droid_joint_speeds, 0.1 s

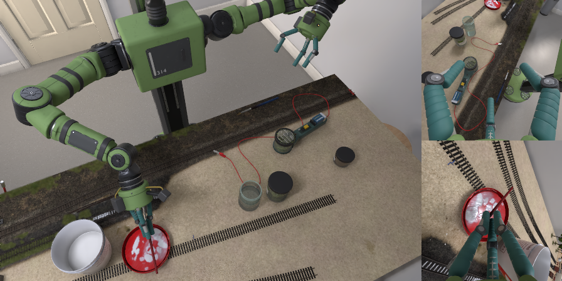R joints 115 48 -124 101 -121 51 -16, 641 -262 66, 70 -7 -71, 71 -8 70, 9. L joints 43 93 -8 103 -42 87 -7, 382 320 260, 30 -70 -65, -62 -66 43, 102. Torso joints 668. Camera 941 -166 875, -53 19 -83, 39 92 -4

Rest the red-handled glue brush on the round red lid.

[-0.19, 0.06, -0.04, -0.14, -0.07, -0.29, -0.21, 0.92, 0.02, 0.07, -0.07, 0.00, 0.06, -0.04, -0.06, 0.00, 0.000]
